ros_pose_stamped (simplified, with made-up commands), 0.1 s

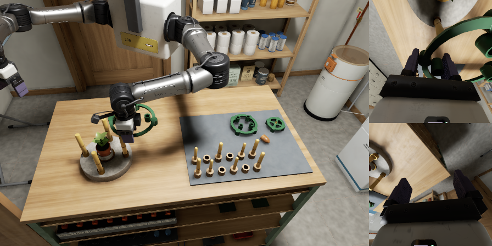R 619 -234 281, 0 0 -100, 0 -100 0, 94. L 570 238 197, -1 0 -100, -92 -39 1, 48. Base. Camera 1030 642 882, -63 -26 -73, -40 92 2
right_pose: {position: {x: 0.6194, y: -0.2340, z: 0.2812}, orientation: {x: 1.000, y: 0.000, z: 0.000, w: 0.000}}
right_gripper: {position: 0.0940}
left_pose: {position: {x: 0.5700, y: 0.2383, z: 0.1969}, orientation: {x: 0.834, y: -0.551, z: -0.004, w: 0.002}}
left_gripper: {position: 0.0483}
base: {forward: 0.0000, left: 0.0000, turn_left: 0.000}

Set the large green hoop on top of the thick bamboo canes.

right_pose: {position: {x: 0.6191, y: -0.2342, z: 0.2812}, orientation: {x: 1.000, y: 0.000, z: 0.000, w: 0.000}}
left_pose: {position: {x: 0.6119, y: 0.2021, z: 0.2029}, orientation: {x: 0.837, y: -0.548, z: -0.001, w: -0.002}}
left_gripper: {position: 0.0386}
base: {forward: -0.0001, left: 0.0002, turn_left: 0.000}
